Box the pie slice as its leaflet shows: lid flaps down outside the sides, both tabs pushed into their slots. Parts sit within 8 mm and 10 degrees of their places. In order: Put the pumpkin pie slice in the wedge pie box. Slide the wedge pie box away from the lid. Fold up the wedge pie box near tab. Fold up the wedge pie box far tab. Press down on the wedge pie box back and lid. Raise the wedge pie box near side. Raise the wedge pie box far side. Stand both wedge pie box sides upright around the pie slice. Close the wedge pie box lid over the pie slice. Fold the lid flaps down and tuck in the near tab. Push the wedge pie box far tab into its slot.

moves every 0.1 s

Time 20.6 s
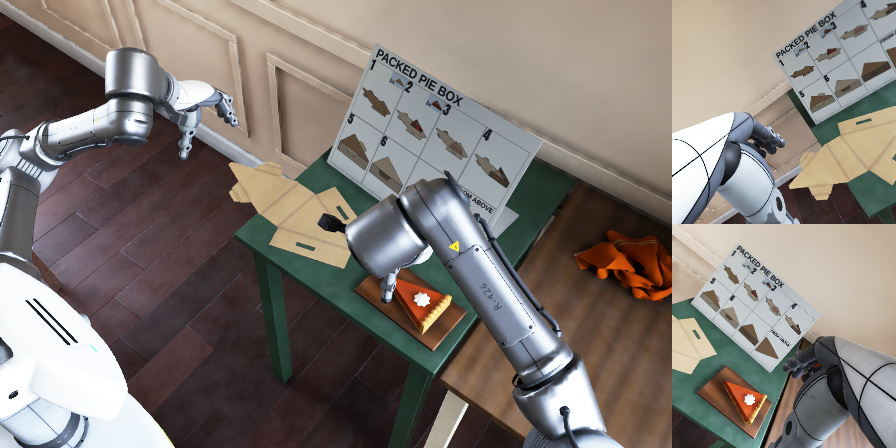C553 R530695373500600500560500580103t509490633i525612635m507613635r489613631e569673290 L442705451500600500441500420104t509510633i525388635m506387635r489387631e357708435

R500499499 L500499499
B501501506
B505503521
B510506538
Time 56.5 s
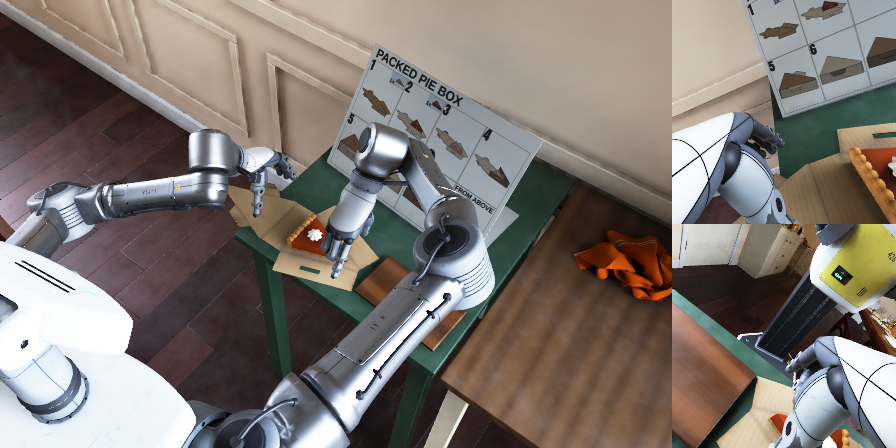C553 R512753418499600498442498418076t509490633i518612634m506552600r488550605e545683364 L470753457518598491452500412104t509510633i524388635m507388635r489387631e367738429

Rm502489470r502481458
hold
Rr501499493
Rt501503501i500498501r500501495 L500499498500501500500t501496501i500504501m500501500r500501500
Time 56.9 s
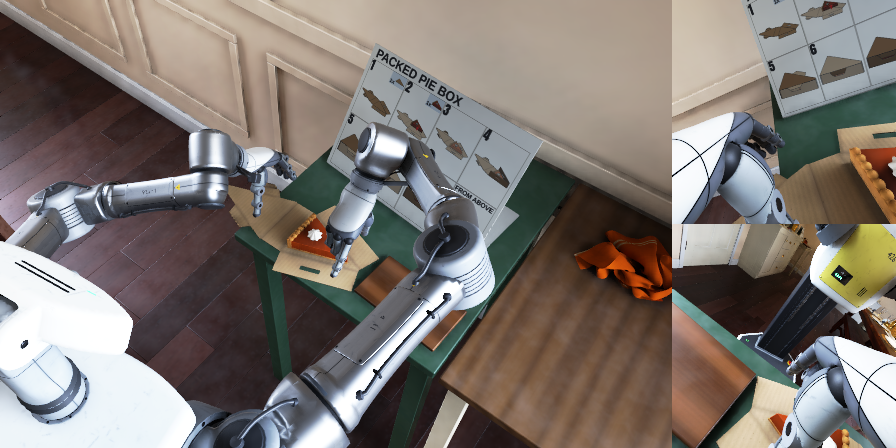C553 R512753418499600498442498418073t509490633i517611635m507547581r490542575e545683364 L470753457518598491452500412104t509510633i524388635m507388635r489387631e367738429

R500501497499501499500t501507501i500495501 L501500495501504500500t501493501i500507501m500505500r500505500
R501502494499503498500t502510501i500492501 L502501492501507501500i500507501m500508500r500508500
R501503493499503497500t502511500i500490500r500500499 L503502490501508501500t501495500i501505500m500510500r500510500
R501503493498503497500t502509500i500490500 L504502489501508501500t501496500i501504500m500505500r500505500
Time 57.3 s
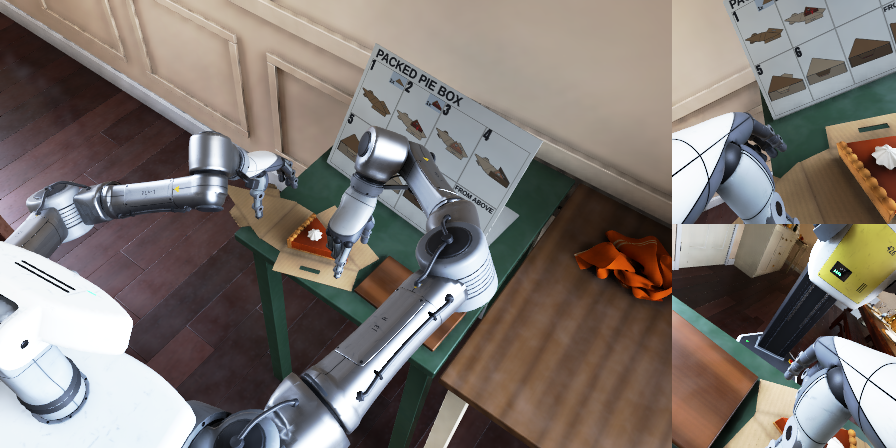C553 R512754416502600497440499420055t511502634i517600636m507547581r489543572e546683363 L471754454515598491443501418090t510502634i525396636m507397635r489396631e366737429

R500504493498504497500t502509498i500490497 L504502489501509501500t501496500i500503500m500504500r500504500
R500504493498504497500t502509495i499490494 L503502490501509500500i500501500m500501500
R501504493498504497500t502510491i499490490 L503502490501509500500t500489501i499506501m500505500
R501504493498504497500t503510490i500491490 L503502489501508501500t500499500i500501500m500501500
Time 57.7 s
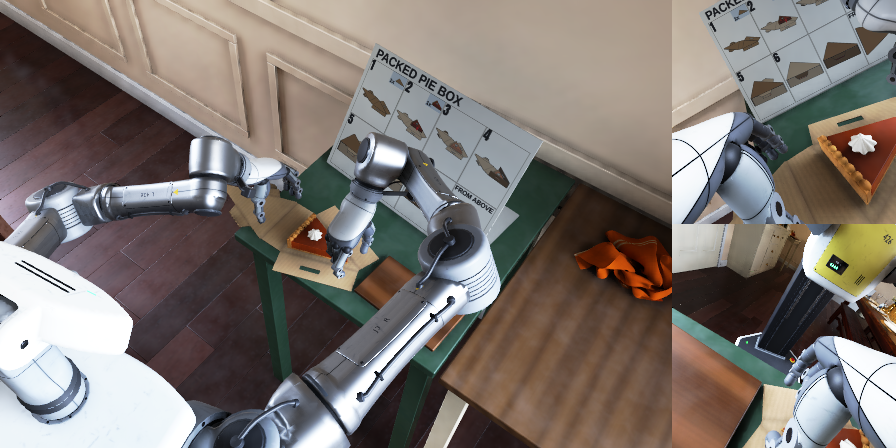C553 R513756414506600493435499424036t513514628i516586628m507547581r489543571e547683362 L473755450513599490433502426078t511495635i525401636m507400635r489399631e366738429

R501504493499504497500t501508498i501496500m500500499 L504502489501508501500t500494500i500503500m500502500
R501503493499504497500t500499501i500501500 L504502489501509500500t499504499i500498499m500498500
R501503493498504497500t500500499i500499498 L503502489501509500500m500499500
R500503494498504497500t501500496 L503502490501508501500
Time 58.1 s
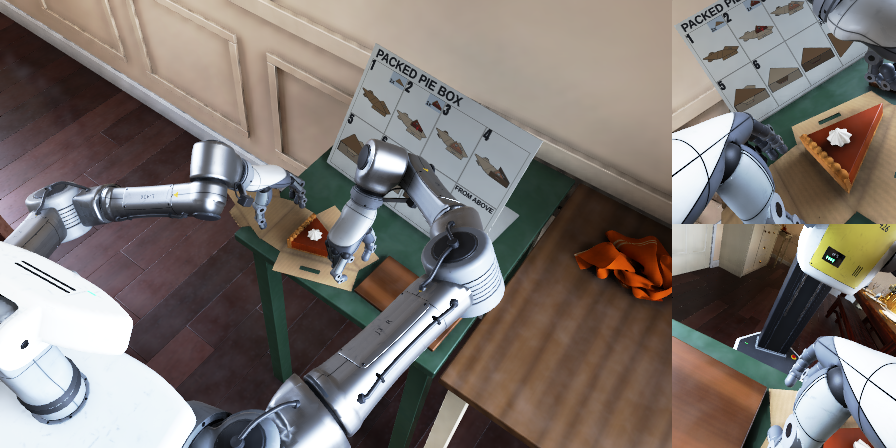C553 R514758411510599490430500428031t514517625i516583625m507547580r489543571e548683361 L474757445511599491424502435081t511497634i525400635m507400635r489399631e366737429

R500504494498504497500t501503497i500499499 L502503494
R501504493498504496500t500508499i501492499m500500499r500500498 L500505499t500501500
R501504493498503497500t500499501i500499500m500500501r499500500 L499508500
R500503493499503497500t500499501i500501500r500500501 L499510498500501500500
